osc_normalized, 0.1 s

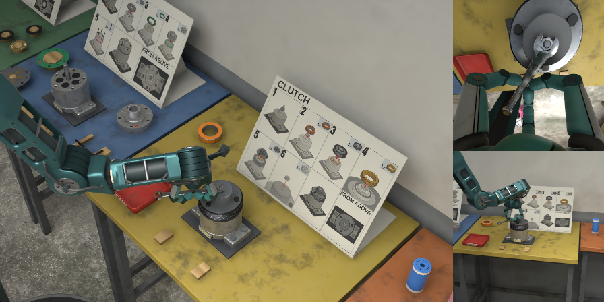R 502 35 962, 0 10 -100, -5 -99 -10, 11, tips 0 -21 138, 9 5 133, -9 5 133. Camera 444 -975 2177, 9 69 -72, 99 -14 0

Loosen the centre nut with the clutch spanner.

[0.000, -0.006, 0.002, 0.001, -0.005, 0.029, 1.00, 0.000, 0.000, 0.000, 0.000, 0.000, 0.000, 0.000, 0.000, 0.000]
